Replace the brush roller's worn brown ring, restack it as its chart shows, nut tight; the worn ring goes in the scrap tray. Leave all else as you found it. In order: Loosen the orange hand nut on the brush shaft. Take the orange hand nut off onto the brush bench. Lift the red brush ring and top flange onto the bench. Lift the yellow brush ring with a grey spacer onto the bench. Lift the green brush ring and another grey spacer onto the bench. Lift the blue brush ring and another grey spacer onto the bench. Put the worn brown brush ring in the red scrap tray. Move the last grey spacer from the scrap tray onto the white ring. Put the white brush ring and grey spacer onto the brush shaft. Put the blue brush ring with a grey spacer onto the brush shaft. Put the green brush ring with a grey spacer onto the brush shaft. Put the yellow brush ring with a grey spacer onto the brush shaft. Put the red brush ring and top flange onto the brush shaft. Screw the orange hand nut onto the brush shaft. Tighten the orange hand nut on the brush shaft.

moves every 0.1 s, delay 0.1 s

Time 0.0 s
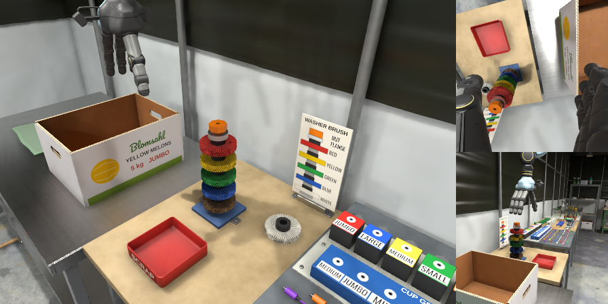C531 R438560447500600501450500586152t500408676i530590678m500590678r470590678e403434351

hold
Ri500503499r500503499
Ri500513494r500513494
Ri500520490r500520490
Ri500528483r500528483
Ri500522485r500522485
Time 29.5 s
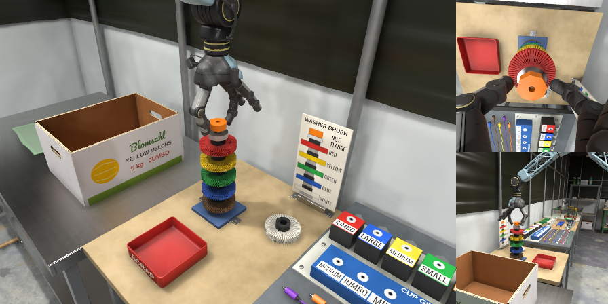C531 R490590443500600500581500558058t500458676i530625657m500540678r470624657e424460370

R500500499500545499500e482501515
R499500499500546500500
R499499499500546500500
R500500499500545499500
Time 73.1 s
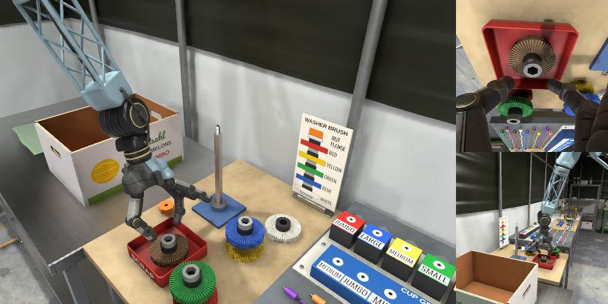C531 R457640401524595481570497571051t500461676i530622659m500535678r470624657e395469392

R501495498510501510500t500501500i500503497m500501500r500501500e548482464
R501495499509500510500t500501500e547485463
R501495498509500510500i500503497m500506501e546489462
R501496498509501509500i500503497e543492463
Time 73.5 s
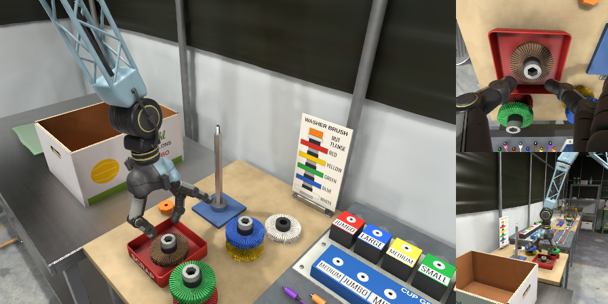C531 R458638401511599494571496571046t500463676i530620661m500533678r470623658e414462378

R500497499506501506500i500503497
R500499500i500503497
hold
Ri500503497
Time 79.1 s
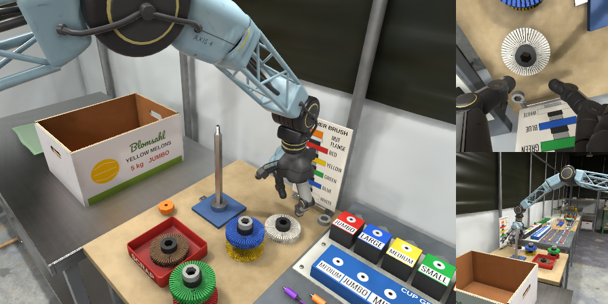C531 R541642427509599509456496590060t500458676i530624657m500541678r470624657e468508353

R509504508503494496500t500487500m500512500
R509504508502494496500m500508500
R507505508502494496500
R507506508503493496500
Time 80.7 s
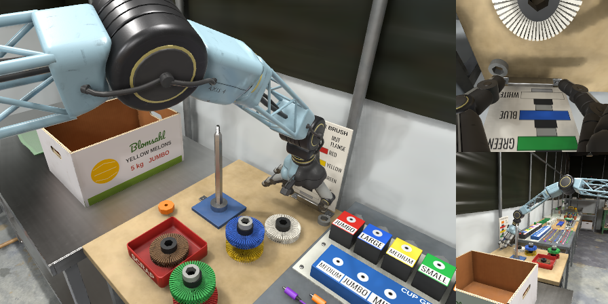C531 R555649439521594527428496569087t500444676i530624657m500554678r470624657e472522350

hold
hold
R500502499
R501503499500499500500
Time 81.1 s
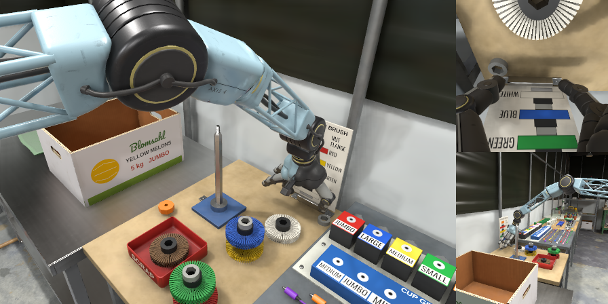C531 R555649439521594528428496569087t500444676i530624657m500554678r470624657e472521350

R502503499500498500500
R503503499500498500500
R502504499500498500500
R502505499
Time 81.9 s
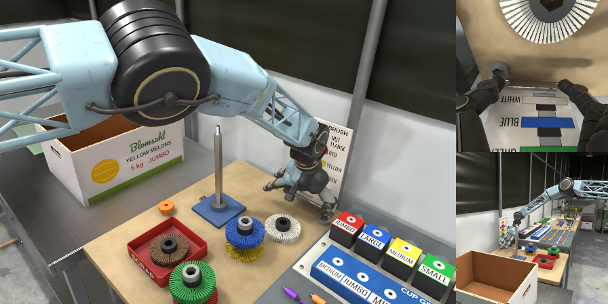C531 R556653438519594528425496566087t500444676i530624657m500554678r470624657e474527348

R500504500
R500504500
R500504500
R500504500
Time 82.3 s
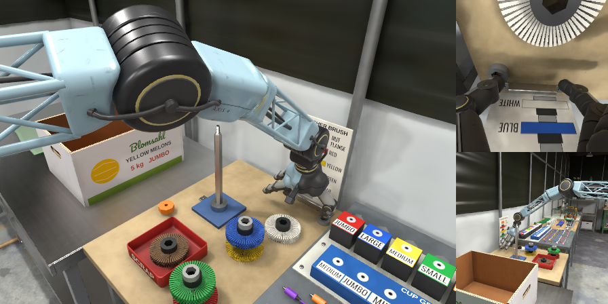C531 R556655438519594528425496566087t500444676i530624657m500554678r470624657e474528349

R500503500
R500503499
R500503500
R500499500
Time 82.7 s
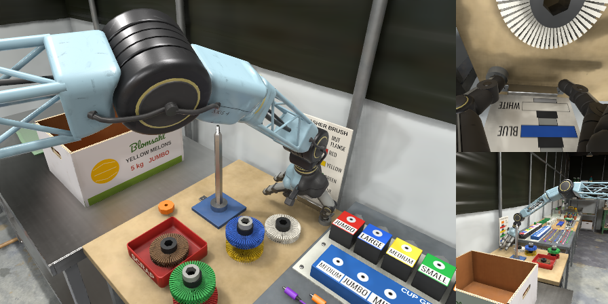C531 R556656438520594528425496566087t500444676i530624657m500554678r470624657e474529349

hold
hold
hold
hold
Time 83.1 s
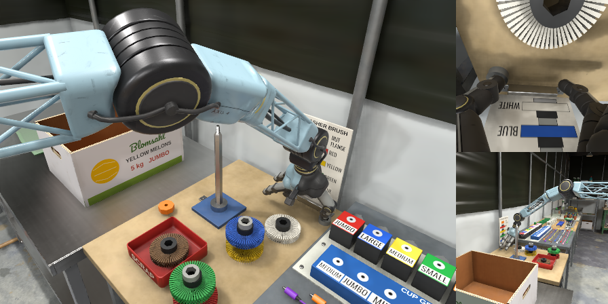C531 R556656438520594528425496566087t500443676i530624657m500554678r470624657e474529349

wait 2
R499501500
R498502501
R497502501
R496502501
R494501502
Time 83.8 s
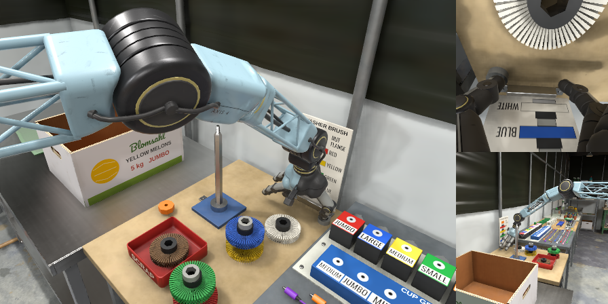C531 R555656439520594528425496566087t500443676i530624657m500554678r470624657e473528349

R493501503
R491501504
R490501505
R488501505
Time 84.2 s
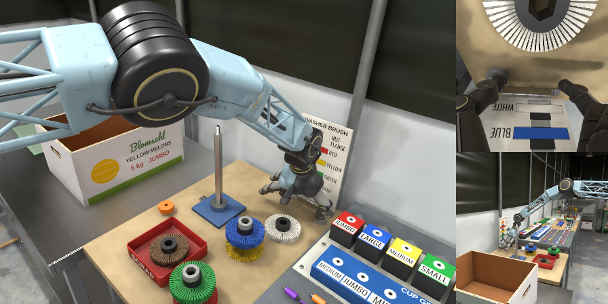C531 R552656440520594528425496566088t500443676i530624657m500554678r470624657e473526351

R486501506
R485501507
R484501507
R484501507
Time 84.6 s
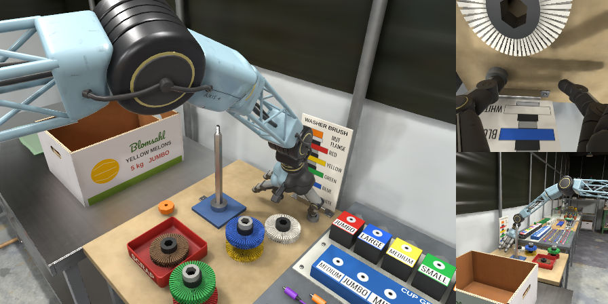C531 R547656442520594528425496566088t500443676i530624657m500554678r470624657e471523352

R484500507
R484501507t500501500
R485501507
R486501506
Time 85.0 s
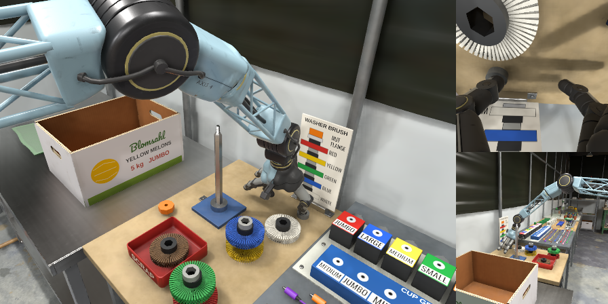C531 R540656446520594528425496566088t500443676i530624657m500554678r470624657e468519356

R487500505
R489500505
R491501504
R494501503t500501500
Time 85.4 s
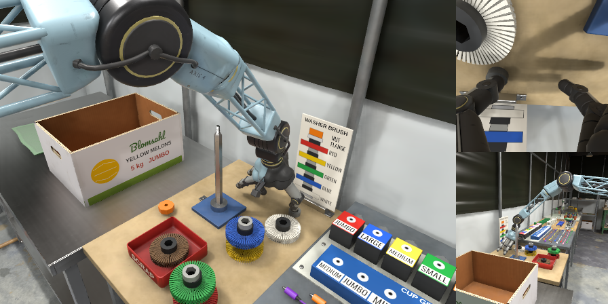C531 R535656448520594528425496565088t500443676i530624657m500554678r470624657e467517358

R496501501
R498501500
hold
hold
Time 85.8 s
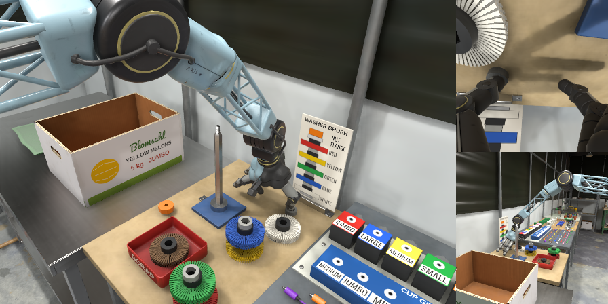C531 R533656449520594528425496565087t500443676i530624657m500554678r470624657e466516359

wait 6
Rt500500501
hold
R500500500500500500500
R500496500
R500490500
R502485500500499501500
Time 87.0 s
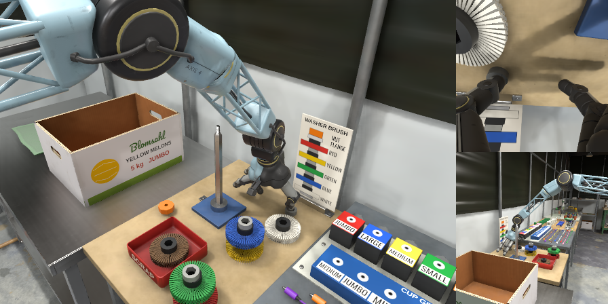C531 R533655449520594528424497565087t500443676i530624657m500554678r470624657e466514359

R503483499498499503500t500499499
R506485496496498504500t500503499m500496500
R509488494495497504500t500506499m500493500
R511491492495497505500t500509500m500490500
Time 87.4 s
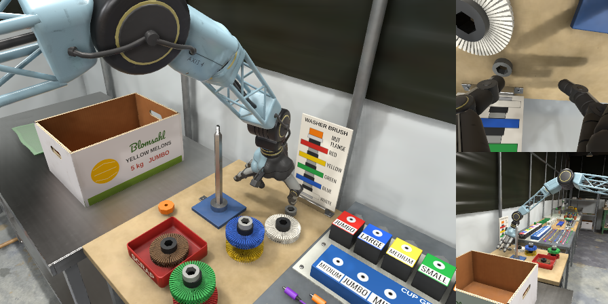C531 R535648447515596525423496564085t500444676i530624657m500553678r470624657e467513356

R512494491494497505500t500511500m500489500
R513496491493497505500t500512500m500488500
R513497491494497505500t500512500m500490500
R513498491494498504500t500505500m500495500
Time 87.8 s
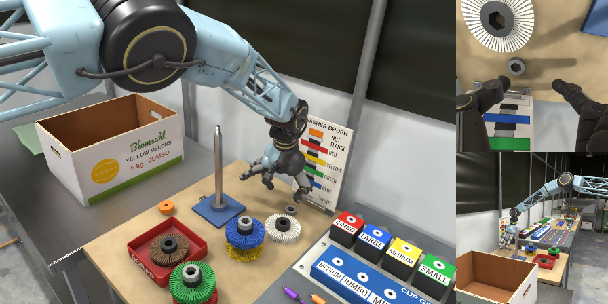C531 R539646444508598517421496561064t500454676i530624657m500542678r470624657e469519356

R513499490494498503500t500505500m500497500
R509500494496498502500i500500501m500496499r500500501
R504501497498499501500t500506499i500497503m500490498r500495504
Rt500501500i500500501m500499500r500499500
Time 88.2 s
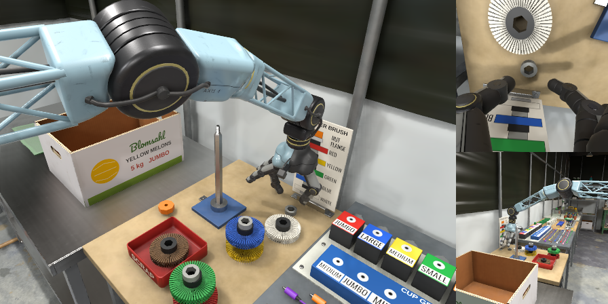C531 R544646440502599510419496558051t500461676i530625657m500536678r470625657e469528357

Rt500501500m500502501r500501499
Rr500503497
R500505501500499500500
R501514501500497500500m500499500r500504496
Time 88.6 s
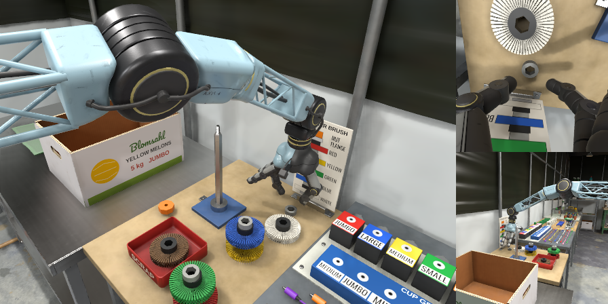C531 R544646440502600510419496558047t500463676i530623658m500534678r470620661e469530358

R501523501500497500500t500503500m500496500
R500527501t500507500i500502498m500492500
R499523500t500510500m500490500
R500517500t500511500m500489500
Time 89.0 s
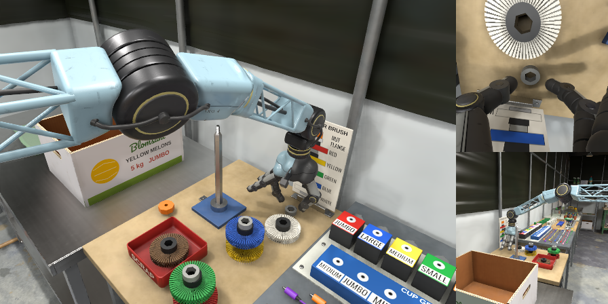C531 R544656440501600509417496555039t500467676i530623659m500529678r470619662e468540360

R501509500t500511500m500488500
R500504500t500502500m500498499
Rt500503499i500501499m500491497r500504497
R499505500t500507497i500497502m500484493r500500499
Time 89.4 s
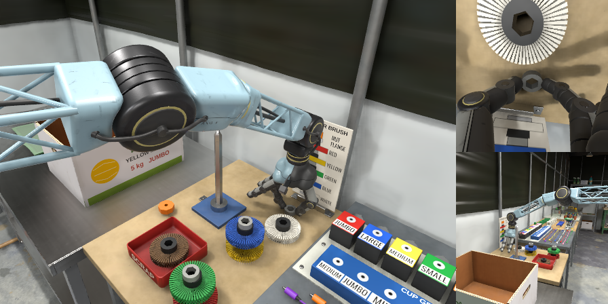C531 R545658440502600509417497556029t500473676i530622659m500525680r470619662e467542360

Rt500510496i500493506m500480492r500495504
R499498500i500492506m500481493r500492506
R499489499t500511497i500494505r500492506
R498476494500502500500i500495504r500492506
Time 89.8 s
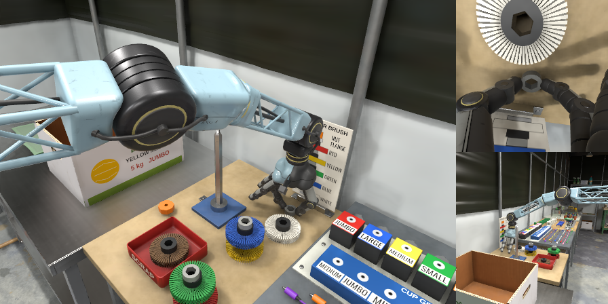C531 R544658440502600509417497555027t500473675i530615666m500523678r470616664e467541360

R494465486500504500500i500494504r500492505e510450480
R490463477500506501500i500496502r500492505
R487469469500510501500
R485475466500512501500r500494503
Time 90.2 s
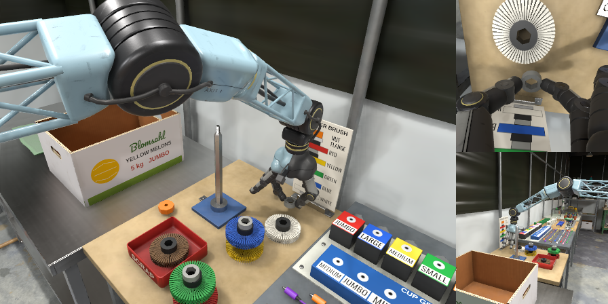C531 R542646435503600509420497560027t500473675i530605672m500523678r470606671e471522353

R486480469500511501500
R490486474500509501500r500495502
R494493486r500495502
R498498495499502501500r500495502
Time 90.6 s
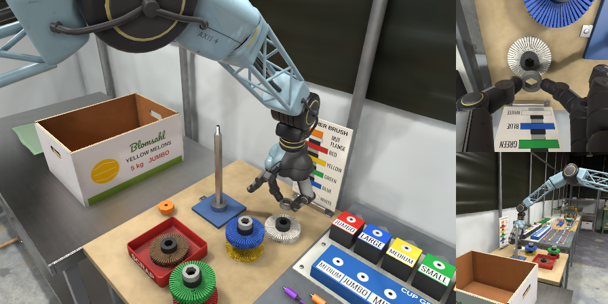C531 R536637422504599509431496572027t500473675i530602674m500523678r470600674e471501344

hold
hold
R500508500500498500500
R500518500500496500500
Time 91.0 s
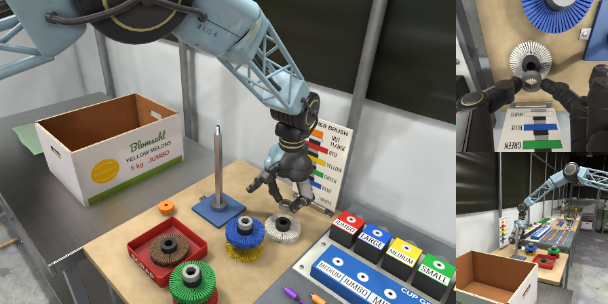C531 R536636420504600509432496573027t500473675i530602674m500523678r470596676e471500344

R500527500
R500528501500498500500
R500522500
R500514500
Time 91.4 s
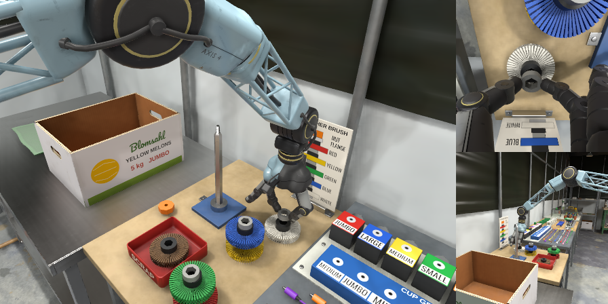C531 R536646421503600508429496570027t500473675i530602674m500523678r470596676e472508345

R500506500
hold
hold
Rt500509498i500505497m500486496
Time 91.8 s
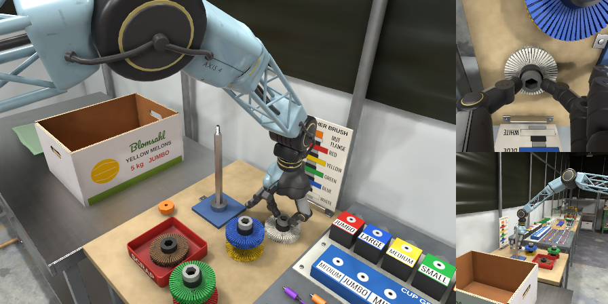C531 R536650421504600509429496570027t500473675i530602674m500523678r470596676e473511345

Rt500503499i500502499m500495499
R500500500t500499500i500501500m500501500
hold
Rt500499500
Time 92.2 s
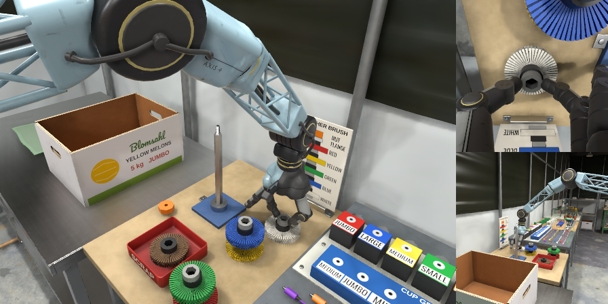C531 R536650421504600509429496570030t500472675i530602674m500525678r470596676e473511345

Rt500499500i500498501m500500499
Rt500496500i500503498m500504500r500505498
Rt500497500i500504498m500503500r500507497
R499495499t500495500i500507496m500506500r500509495
